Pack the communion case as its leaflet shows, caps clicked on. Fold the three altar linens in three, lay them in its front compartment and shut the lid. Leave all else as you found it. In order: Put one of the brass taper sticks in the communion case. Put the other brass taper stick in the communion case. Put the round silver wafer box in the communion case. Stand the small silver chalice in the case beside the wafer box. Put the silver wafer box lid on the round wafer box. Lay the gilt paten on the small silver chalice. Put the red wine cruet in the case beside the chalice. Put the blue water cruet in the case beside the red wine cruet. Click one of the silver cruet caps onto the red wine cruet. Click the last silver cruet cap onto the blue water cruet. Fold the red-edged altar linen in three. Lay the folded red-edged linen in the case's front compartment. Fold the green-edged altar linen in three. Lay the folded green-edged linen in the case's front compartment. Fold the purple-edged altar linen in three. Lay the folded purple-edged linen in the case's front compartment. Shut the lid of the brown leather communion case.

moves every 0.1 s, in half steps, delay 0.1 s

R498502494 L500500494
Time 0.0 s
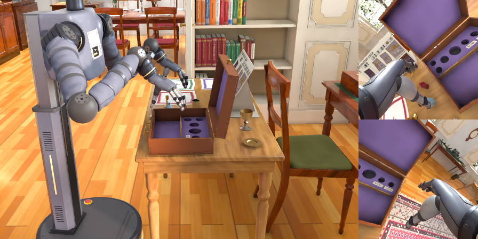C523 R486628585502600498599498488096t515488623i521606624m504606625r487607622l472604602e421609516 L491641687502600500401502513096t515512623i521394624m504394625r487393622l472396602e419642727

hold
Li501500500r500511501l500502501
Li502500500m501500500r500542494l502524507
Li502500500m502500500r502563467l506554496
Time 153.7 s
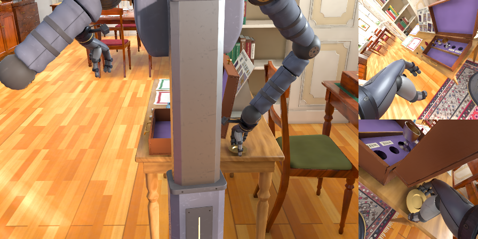C523 R558683599500600501486499599074t516505625i521594626m504595625r488592622l472593608e609572571 L428593583500600500461500408052t515487625i523419626m506420625r490460566l478461559e390569491

Rt500509500i500494500m500495500r500497500l500498501
hold
Rt500509500
Rt500510500m500495500l500499500
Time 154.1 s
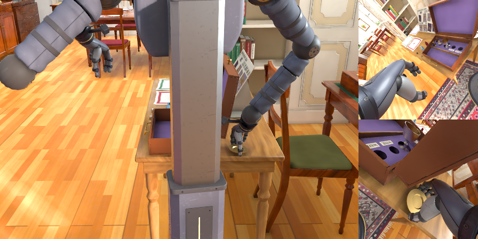C523 R558683599500600501486499599073t515506625i521593626m504594625r488590622l472591608e609572571 L428593583500600500461500408052t515487625i523419626m506420625r490460566l478461559e390569491

Rr500499500
Rt500504500i500498500m500498500
Rt500499500i500501500m500501500r500501500
Rt500498500i500502500m500502500r500502500l500501500
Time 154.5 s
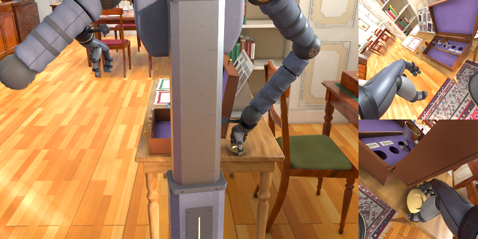C523 R558683599500600501486499599074t515505625i521593626m504594625r488589622l472590608e609572571 L428593583500600500461500408052t515487625i523419626m506420625r490460566l478461559e390569491

Rt500497500i500503500m500503500r500504500l500502500
R500502500t500497500i500504500m500504500r500505500l500504498
Rt500493500i500504500m500504500r500509500l500508496
Rt500493500l500507497
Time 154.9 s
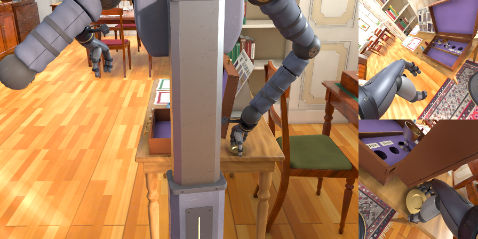C523 R558683599500600501486499599082t515501625i521598626m504598625r488594622l473592608e609572571 L428593583500600500461500408052t515487625i523419626m506420625r490460566l478461559e390569491

Rt500494500i500501500r500505500
Ri500501500l499505498
hold
hold
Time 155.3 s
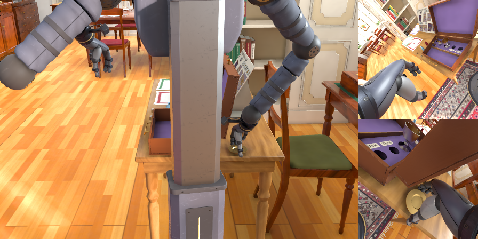C523 R558683599500600501486499599091t515494625i521600626m504600625r488601622l472600605e609572571 L428593583500600500461500408052t515487625i523419626m506420625r490460566l478461559e390569491

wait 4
R502502500500500508500
R502500502498500516500
R504500502498500518500
R504500504498500518500
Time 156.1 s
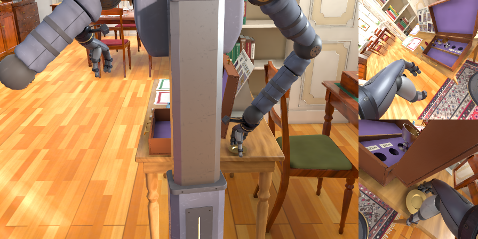C523 R558683599492600500486499599091t515494625i521600626m504600625r488601622l472600605e611571570 L428593583500600500461500408052t515487625i523419626m506420625r490460566l478461559e390569491

hold
hold
hold
hold
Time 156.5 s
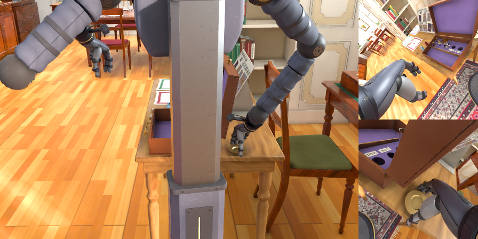C523 R558683600486599499486499599091t515494625i521600626m504600625r488601622l472600605e612570569 L428593583500600500461500408052t515487625i523419626m506420625r490460566l478461559e390569491

hold
Rt500506500i500492500m500492500r500492500l500493503
Rt500510500i500489500m500488500r500489500l501491504
Rt500509499i500490499r500490500l500495502
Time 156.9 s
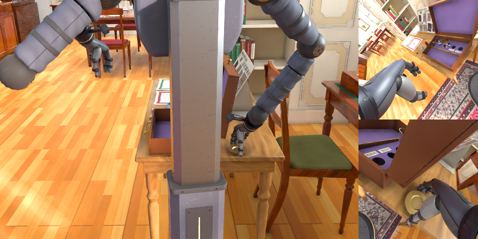C523 R558683600486599499486499599082t515498625i521595626m504595625r488596622l472595607e612570569 L428593583500600500461500408052t515487625i523419626m506420625r490460566l478461559e390569491

Rt500503499i500498499l500498501
Rt499500500i500501500m500499500r500495500l500497501
Rt500505501i500499501
Rt500510501i499496501m500498500
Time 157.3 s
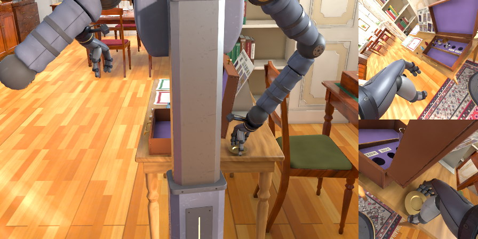C523 R558683600486599499486499599076t515500624i521591625m504591625r488587622l473589609e612570569 L428593583500600500461500408052t515487625i523419626m506420625r490460566l478461559e390569491

Rt501512501i499495500m500497500
Ri500495500m500495500l500499500
Ri500495500r500499500
Rt500510500r500498500
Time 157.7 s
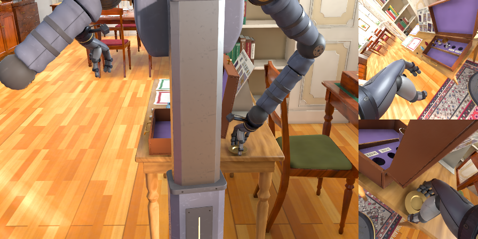C523 R558683600486599499486499599073t516502625i521589626m504591626r488586622l473587610e612570569 L428593583500600500461500408052t515487625i523419626m506420625r490460566l478461559e390569491

Ri500495500
Rt499511500
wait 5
Rt500505500i500498500m500497499r500499500
Rt501500500i500499500m500499500r500499500
Rt500499500i500502500m500502500r500502500l500502500
Rt500498500i500503500m500503500r500503500l500503499
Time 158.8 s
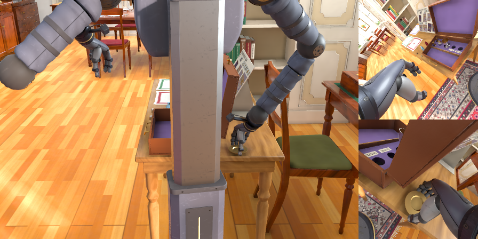C523 R558683600486599499486499599074t516501624i521590625m503591625r488586622l473587610e612570569 L428593583500600500461500408052t515487625i523419626m506420625r490460566l478461559e390569491

Rt500498500i500504500m500504500r500504500l500503499
hold
Rt500499500i500503500r500507500l500505498
Rl500505498
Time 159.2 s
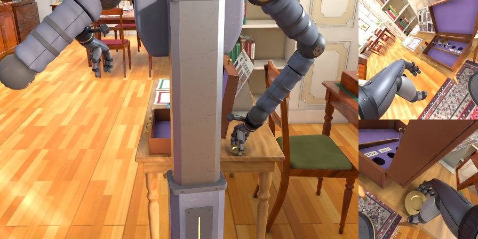C523 R558683600486599499486499599081t516498624i522594625m503595625r488590622l472591608e612570569 L428593583500600500461500408052t515487625i523419626m506420625r490460566l478461559e390569491

hold
Rl500502499
hold
Rl500501500
hold
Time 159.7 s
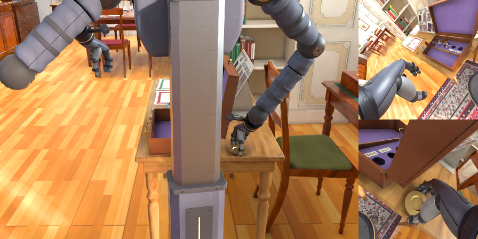C523 R558683600486599499486499599082t516498624i522595625m503595625r488595622l472596606e612570569 L428593583500600500461500408052t515487625i523419626m506420625r490460566l478461559e390569491

hold
R500504500500500502500
R500506500m501500500
hold
